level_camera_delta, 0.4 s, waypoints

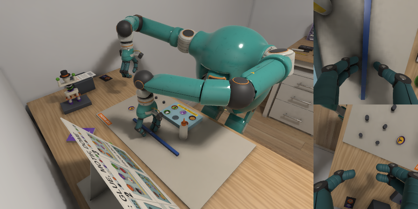R -157 439 876, 0 100 0, -39 0 -92, 42, tips 0 -30 129, 12 29 130, -12 29 130. L -61 534 552, 0 100 -1, -75 -1 -66, 34, tips 0 26 146, 12 -25 146, -12 -25 146. Base. Camera 557, -3 59 81, 100 5 0

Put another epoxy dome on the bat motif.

R500500500500500500501t500500500i500500500m500499500 L500501500500500500487t500491498i500507499m500507499 B500500500
